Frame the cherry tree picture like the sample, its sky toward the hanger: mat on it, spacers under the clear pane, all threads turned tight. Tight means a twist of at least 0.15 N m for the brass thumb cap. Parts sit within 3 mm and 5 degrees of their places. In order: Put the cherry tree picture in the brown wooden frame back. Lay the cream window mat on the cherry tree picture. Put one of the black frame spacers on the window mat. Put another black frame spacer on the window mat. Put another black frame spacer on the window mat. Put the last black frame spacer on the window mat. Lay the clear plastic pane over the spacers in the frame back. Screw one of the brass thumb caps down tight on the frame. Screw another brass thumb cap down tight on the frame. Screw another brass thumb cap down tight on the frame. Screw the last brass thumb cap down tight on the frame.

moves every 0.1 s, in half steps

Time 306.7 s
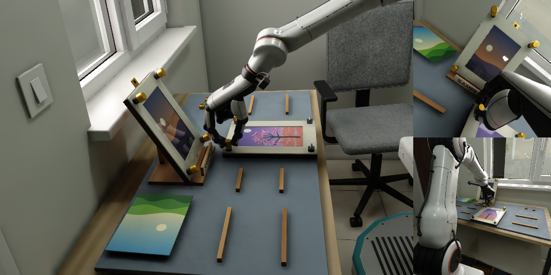C527 R502640512502600498403502524014t523550676i533583677m508586678r485561579l469560572e632542513

R503502501502558499500
R504502501501566497500t499509497i500498499m500492497
R504502501501574497500
R504502501501580497500
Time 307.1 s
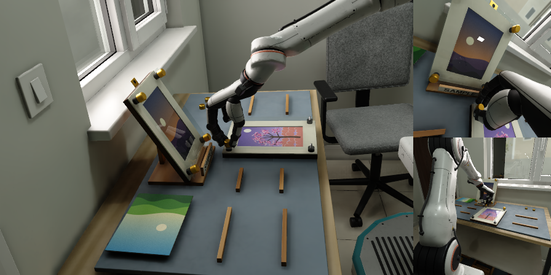C527 R501640512501600498425502566013t524550676i533583677m509586678r485561579l469560572e628545508

R504502501501586497500
R504502501501588497500t497508498
R504502501501586497500
R504502499499580496500m500491497
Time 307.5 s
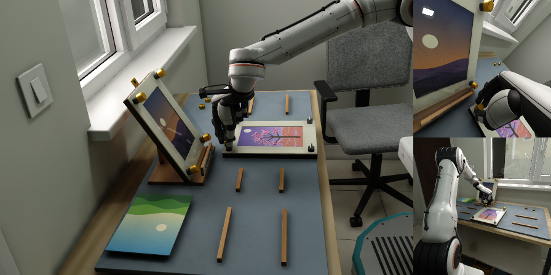C527 R501640512499600499480501598014t524550676i534584677m509586678r485561579l469560572e613555502

R504502501499574496500
R506502500499570496500
R506502498499560496500
R506502498499536496500
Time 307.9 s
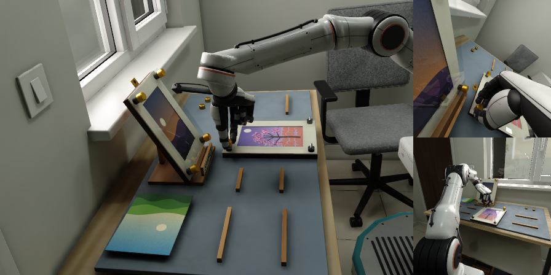C527 R501640512499600499531501595014t524549676i534584677m509585678r485561579l469560572e598571500

Rt496509497
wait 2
Rt497507498i499499500m499495498
Rt499502500i500499500m500499500
Rt500499500i500501500m500501500
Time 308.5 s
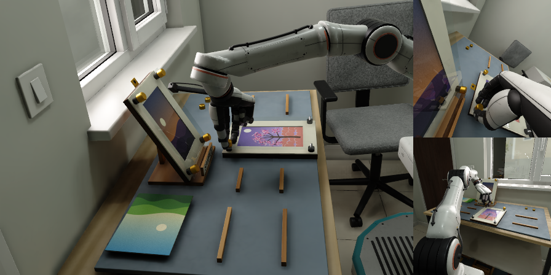C527 R501640512500600499535501594015t523548676i534585677m509584678r485561579l469560572e596574500

R505502496498500501500t500499500i500501500m500502500
R503502497t500498500i500502500m500503500
Rt500498500i500502500m500503501
Rt500497500i500503500m500504501
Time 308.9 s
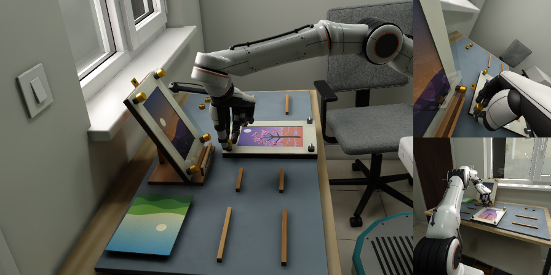C527 R501640512499600499536502593019t523546677i534587677m509586677r485561579l469560572e597573500

hold
Rm501504501
Rm501504501r501500500l499500500
R503500501500494500500m501504501
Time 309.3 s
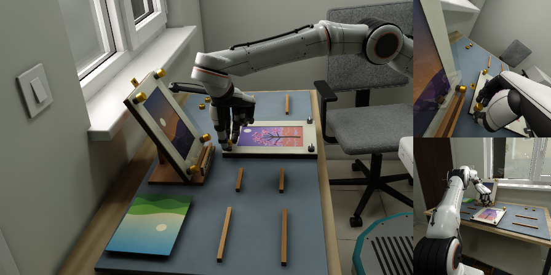C527 R501640512499600499536502593023t523544677i534589677m510588677r486561579l468560572e597573499

R503498501500470500500m500504501
R503494501500446500500i500501500m500504501
R504492501498432501500r499500500l501500500
R504494501498426501500t500499500i500499500r499499501l501499501
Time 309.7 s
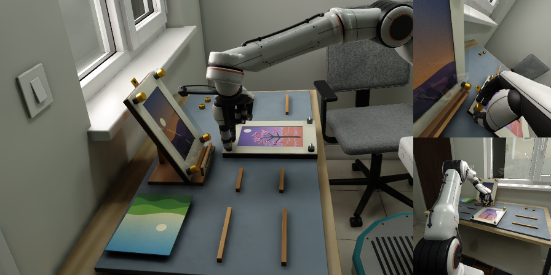C527 R501640512501600498502501600025t523544677i534590677m510592678r486561579l468560572e606562501

R503494501499418503500t499499500m500499500r499500504l501500503
R503496501499414503500i500500501r500498505l502497506
R503494501499412503500t499499500m499499500l501499504
R504494501499412504500t499499500m499499500r500496506l501498507
